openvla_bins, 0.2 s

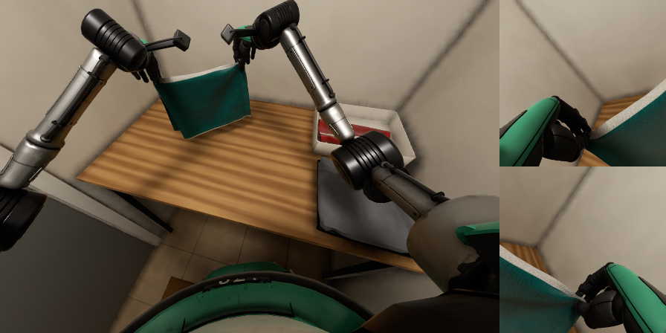R -29 -332 537, -17 26 95, -40 -90 18, 0, tips 18 44 122, 21 61 127, 4 56 126, -12 50 122, -27 52 109. L -265 -249 472, -16 24 96, 36 92 -17, 0, tips 15 -46 122, 21 -58 126, 5 -55 125, -13 -50 121, -28 -52 109. Base. Head -7 49. Camera 529, -1 -60 -80

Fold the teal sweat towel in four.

128 128 128 128 128 128 0 128 128 128 128 128 128 128 128 128 128 128 128 128 128 128 128 128 128 128 128 128 0 128 128 128 128 128 128 128 128 128 128 128 128 128 128 128 128 128 128 128 128
